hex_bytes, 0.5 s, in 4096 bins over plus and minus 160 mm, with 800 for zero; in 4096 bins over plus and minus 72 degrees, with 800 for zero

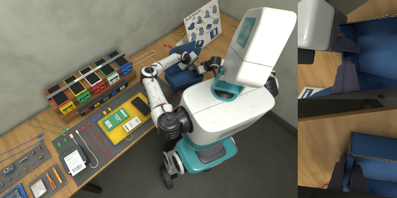R 353 1026 848, -17 90 39, -91 1 -42, 13. L 330 975 860, 55 79 28, -71 61 -35, 0. Base. Camera 1049, -1 85 52, 100 1 0

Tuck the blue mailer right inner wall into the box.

7FF8027747FB7FE801D2F83185D3977B17E27DEE1F800800800
